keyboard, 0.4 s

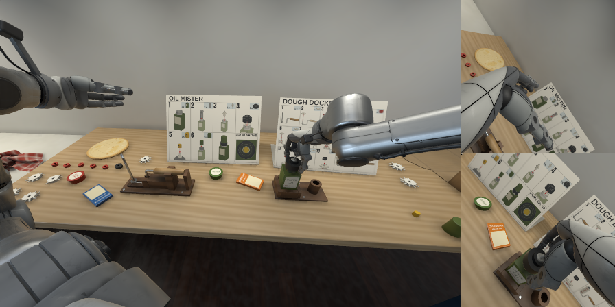R 208 353 428, 1 100 -2, -26 2 97, 37, tips 13 14 134, 16 88 135, 7 47 80, -10 43 71. L -298 135 470, 75 25 62, 66 -32 -68, 104, tips 9 10 133, 25 -112 135, 6 -113 135, -11 -113 131. Base. Camera 493, 0 59 81, 100 0 0

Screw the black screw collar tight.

R> a1 f1 q28 L> a1
